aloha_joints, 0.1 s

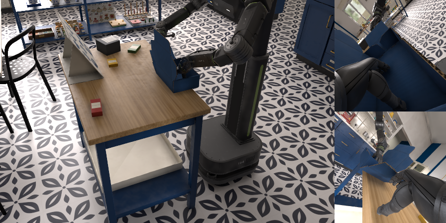R joints -22 47 -4 92 128 -53 -105, 351 -273 826, 26 49 -83, 40 73 55, 66, tips 13 1 105, 18 78 105, 3 80 105, -10 79 102, -23 80 90. L joints 55 38 -103 101 59 -26 -11, 376 32 793, 3 -3 -100, -16 99 -3, 81, tips 14 10 102, 18 -89 104, 4 -90 105, -11 -90 102, -24 -88 86. Torso joints 801. Base. Camera 1031 1338 1651, -33 -74 -59, -91 41 0
[0.958, 0.659, -1.789, 1.758, 1.038, -0.455, -0.199, 1.00, 0.014, 0.010, 0.102, 0.018, -0.089, 0.104, 0.004, -0.090, 0.105, -0.011, -0.090, 0.102, -0.024, -0.088, 0.086, -0.386, 0.815, -0.063, 1.601, 2.229, -0.928, -1.836, 0.82, 0.013, 0.001, 0.105, 0.018, 0.078, 0.105, 0.003, 0.080, 0.105, -0.010, 0.079, 0.102, -0.023, 0.080, 0.090, 0.801, 0.000, 0.000, 0.000]

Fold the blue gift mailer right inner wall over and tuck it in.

[0.953, 0.648, -1.799, 1.734, 1.048, -0.450, -0.211, 0.89, 0.011, 0.005, 0.103, 0.018, -0.089, 0.104, 0.003, -0.081, 0.107, -0.011, -0.090, 0.102, -0.024, -0.088, 0.086, -0.296, 0.739, -0.114, 1.581, 2.242, -0.960, -1.857, 0.69, 0.013, 0.012, 0.105, 0.018, 0.072, 0.105, 0.003, 0.076, 0.105, -0.010, 0.078, 0.102, -0.023, 0.079, 0.090, 0.801, 0.000, 0.000, 0.000]
